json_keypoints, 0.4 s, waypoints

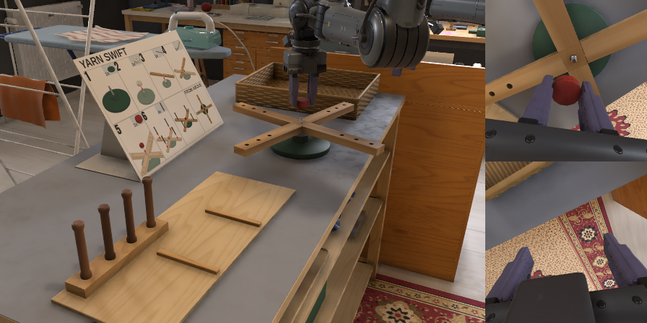R 300 -400 145, 0 0 -100, 0 -100 0, 94. L 365 50 139, 0 1 -100, -62 -79 0, 35. Base. Camera -276 1023 503, 59 -69 -42, -76 -65 0
{"right": {"points": [299.7, -400.1, 265.0, 299.7, -343.3, 144.9, 299.7, -457.3, 145.1]}, "left": {"points": [364.8, 49.0, 258.6, 347.6, 28.1, 138.5, 381.5, 71.4, 138.7]}, "base": [0.0, 0.0, 0.000]}

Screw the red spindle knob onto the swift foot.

{"right": {"points": [299.4, -399.7, 264.9, 299.4, -342.8, 144.9, 299.4, -456.8, 144.9]}, "left": {"points": [377.4, 28.9, 238.1, 364.4, 10.7, 118.1, 389.9, 47.7, 118.1]}, "base": [0.1, 0.2, -0.001]}
